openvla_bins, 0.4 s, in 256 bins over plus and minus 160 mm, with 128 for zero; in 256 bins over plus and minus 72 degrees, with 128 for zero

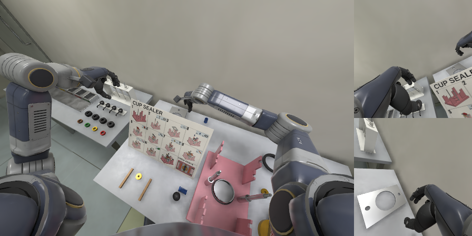R 65 -68 700, -1 57 82, -20 -81 55, 46, tips 15 16 124, 23 77 126, 6 77 126, -10 40 66, -21 39 60. L -270 -116 491, 7 40 92, -25 90 -37, 49, tips 15 -15 124, 23 -79 125, 7 -79 125, -10 -40 66, -21 -39 60. Base. Head 0 52. Camera 1410, 0 -61 -79

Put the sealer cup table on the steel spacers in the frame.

83 139 175 124 130 129 120 128 128 128 128 128 128 128 128 128 128 128 128 128 128 128 128 128 128 128 128 128 129 128 128 128 128 128 128 128 128 128 128 128 128 128 128 128 128 128 128 128 128
